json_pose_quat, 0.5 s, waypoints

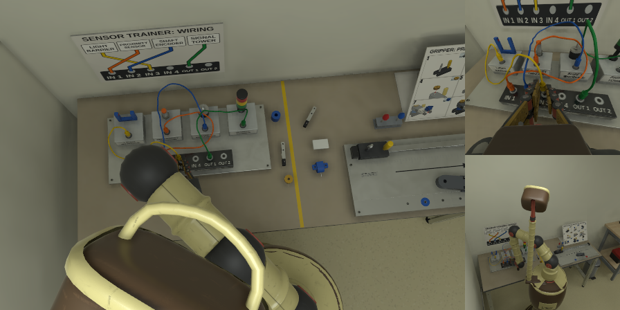R 365 414 95, 68 44 -59, 54 -84 -1, 14. Camera 78 146 1485, 25 8 -96, 30 -95 0
{"arm": {"position": [0.365, 0.414, 0.095], "rotation": [0.132, -0.855, -0.251, -0.435], "gripper": 0.014}}

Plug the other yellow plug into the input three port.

{"arm": {"position": [0.368, 0.410, 0.093], "rotation": [0.149, -0.859, -0.242, -0.425], "gripper": 0.000}}
